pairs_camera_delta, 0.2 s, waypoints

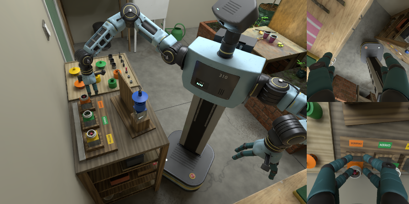R -345 -59 1031, -6 70 72, 43 66 -61, 22, tips 18 -19 131, 19 19 131, -19 19 131, -19 -18 131. L 377 228 687, -5 67 74, -84 -43 33, 112, tips 19 66 131, 19 -66 131, -19 -66 131, -19 66 131. Base. Camera 1708, 5 -67 -74

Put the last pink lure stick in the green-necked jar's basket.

R: position x=+9 y=-52 z=+60 rotation rx=+0.3 ry=+7.8 rz=+8.2 thumb thumb_x=+0 thumb_y=+0 thumb_z=+0 index index_x=+0 index_y=-1 index_z=-1 middle middle_x=+0 middle_y=+0 middle_z=+0 ring ring_x=+0 ring_y=+0 ring_z=+1 | L: position x=+0 y=+0 z=+0 rotation rx=-0.1 ry=+0.0 rz=+0.0 | base forward=+0 left=+0 turn_left=+0.0
